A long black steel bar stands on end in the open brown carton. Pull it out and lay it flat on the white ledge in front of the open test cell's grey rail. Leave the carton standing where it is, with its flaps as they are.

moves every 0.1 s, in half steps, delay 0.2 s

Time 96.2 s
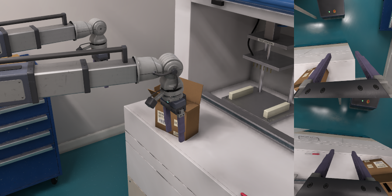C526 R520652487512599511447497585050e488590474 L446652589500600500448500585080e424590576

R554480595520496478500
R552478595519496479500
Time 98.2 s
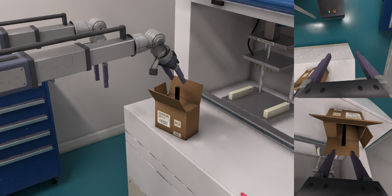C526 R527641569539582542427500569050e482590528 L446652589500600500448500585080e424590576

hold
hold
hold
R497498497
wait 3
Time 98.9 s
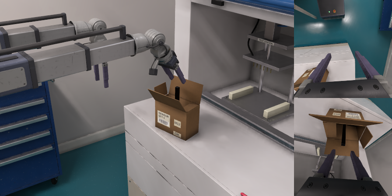C526 R527641568539582542427500569050e482590527 L446652589500600500448500585080e424590576

L498500499
R498508499e500510500 L498508499e500510500
R498524499e500528500 L498524499e500528500
R500542500e503540503 L498542499e500540500
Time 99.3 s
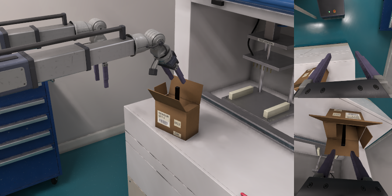C526 R527641568539582542427500569050e482590527 L446653589500600500448500585080e424590576

R500552500e503546505 L498552499e500546500
R498556499e505546507 L500556500e500546500
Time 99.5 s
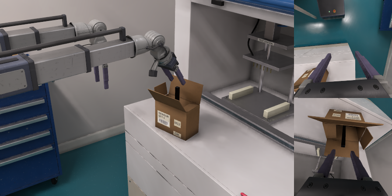C526 R527645568539582542427500569050e482594528 L446656589500600500448500585080e424594576

R498554499e502546504 L500556500e500546500
R498550499e502546501 L498556499e500546500
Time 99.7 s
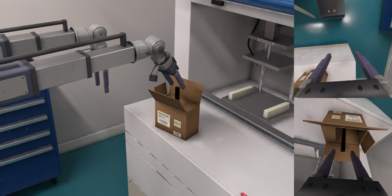C526 R527650568539582541427500569050e482600528 L446661589500600500448500585080e424600576

R498542499e497546497 L498548499e498546499
R498526499e494534495 L498532499e500534500
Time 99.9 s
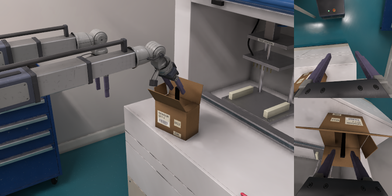C526 R527655568538583541427500569050e482605528 L446666589500600500448500585080e424605576

hold
hold
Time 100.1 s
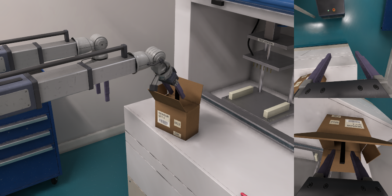C526 R527660568539582542427500569050e482609527 L446671589500600500448500585080e424609576

hold
hold
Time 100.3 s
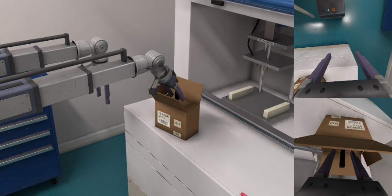C526 R527660568539582542427500569050e482609527 L446672589500600500448500585080e424609576

hold
R498510499491500508482
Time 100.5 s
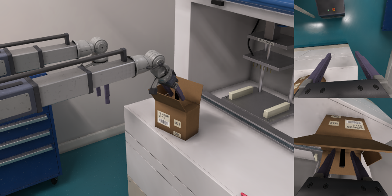C526 R527660568539582542427500569050e482609527 L446672589500600500448500585080e424609576

R500522497483500515500
R500524497482502516500
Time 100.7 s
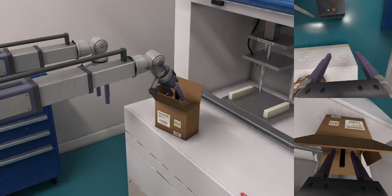C526 R527661568538583540427500569050e482609528 L446672589500600500448500585080e424609576

R500520497484502513500
R497510497491502508500
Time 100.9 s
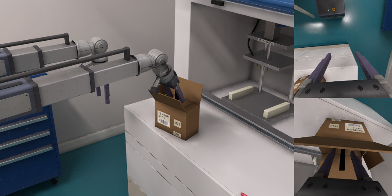C526 R527664568533588534428500569050e486609532 L446672589500600500448500585080e424609576

R498502499496500505500
hold
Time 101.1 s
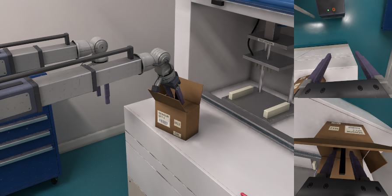C526 R527666568530590531428500570034e488609534 L446672589500600500448500585080e424609576

R500496497500500500468
hold
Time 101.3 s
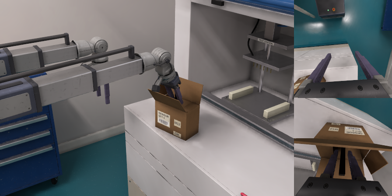C526 R527666568529591530428500569032e488609534 L446672589500600500448500585080e424609576

R498496499
hold
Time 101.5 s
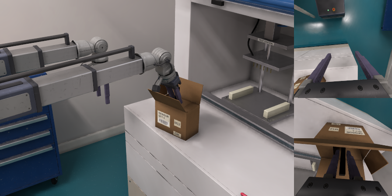C526 R527666568530591531428500569015e488609534 L446672589500600500448500585080e424609576

hold
hold
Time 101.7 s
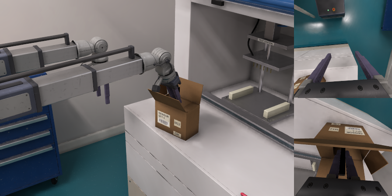C526 R527666568530591530428500569015e488609534 L446672589500600500448500585080e424609576

R492490494507500495500
R487482487512500489500
R485472483515500484500
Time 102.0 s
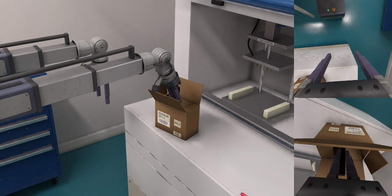C526 R526665568531590532428500569015e487609533 L446672589500600500448500585080e424609576

R484462485521500481500
R481454485525500479500
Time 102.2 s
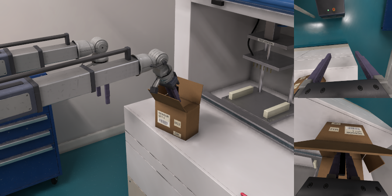C526 R525663566536586537428500569015e482609528 L446672589500600500448500585080e424609576

R478446482527500476500
R475438477527498473500
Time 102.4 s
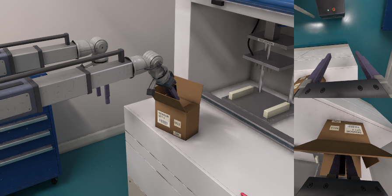C526 R523659565542579544428499569015e476609522 L446672589500600500448500585080e424609576

R470434471528496471500
R472430467525496472500
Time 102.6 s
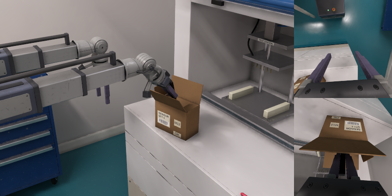C526 R521653563549570552428500569015e469609516 L446672589500600500448500585080e424609576

R479428465522496469500
R494430462518496465500
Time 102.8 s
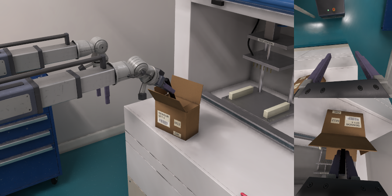C526 R518646559555559559427501568015e463609508 L446672589500600500448500585080e424609576

R509432456512498463500
R515434456506498461500
